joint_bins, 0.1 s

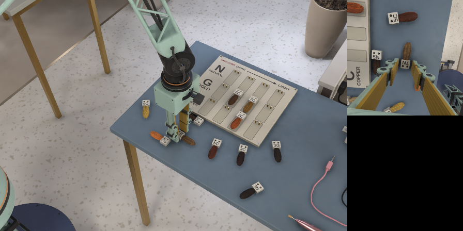R joints -54 49 113 -1 18 58, 453 570 29, 0 0 -100, -6 -100 0, 40. Torso joints 227. Camera 914 -45 1082, -38 49 -78, 81 58 -3

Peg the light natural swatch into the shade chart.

128 128 128 129 128 126 1 128
